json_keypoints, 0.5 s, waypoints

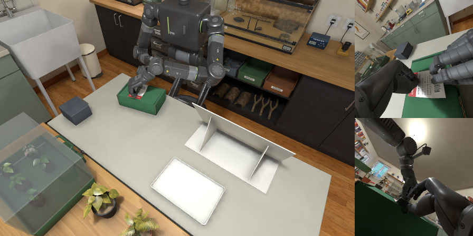R 463 -13 908, 92 17 -36, 35 7 93, 17, tips 16 29 125, 24 61 125, 6 61 125, -10 39 65, -22 39 59. L 543 2 894, 7 -10 -99, -59 80 -12, 0, tips 14 -46 123, 21 -52 126, 4 -50 125, -12 -51 121, -27 -53 109. Base. Camera 1176 644 1660, -58 -34 -75, -52 86 1
{"right": {"points": [353.2, -32.6, 951.2, 456.8, -13.9, 890.7, 469.8, -11.2, 925.1], "thumb": [15.6, 28.8, 125.2], "index": [24.0, 60.7, 125.4], "middle": [6.3, 60.6, 124.8], "ring": [-9.8, 39.5, 64.7], "little": [-21.8, 39.1, 59.3]}, "left": {"points": [534.7, 14.0, 1013.1, 536.9, 10.4, 892.8, 548.7, -5.5, 895.2], "thumb": [14.2, -45.8, 122.9], "index": [20.9, -52.3, 125.8], "middle": [4.2, -49.7, 124.5], "ring": [-12.1, -50.7, 121.5], "little": [-27.1, -53.1, 109.5]}, "base": [0.0, 0.0, 0.000]}

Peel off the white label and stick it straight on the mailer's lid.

{"right": {"points": [332.7, -36.6, 953.2, 436.9, -17.8, 894.3, 448.6, -15.4, 925.3], "thumb": [15.1, 32.3, 124.4], "index": [24.0, 60.9, 125.4], "middle": [6.3, 60.8, 124.8], "ring": [-9.8, 40.5, 65.7], "little": [-21.6, 39.1, 59.3]}, "left": {"points": [534.6, 14.7, 1008.3, 536.3, 11.8, 888.0, 548.2, -4.2, 890.2], "thumb": [16.5, -58.4, 116.9], "index": [20.3, -41.9, 121.7], "middle": [4.1, -46.5, 123.2], "little": [-27.1, -53.0, 109.5]}, "base": [-0.1, 0.0, 0.000]}
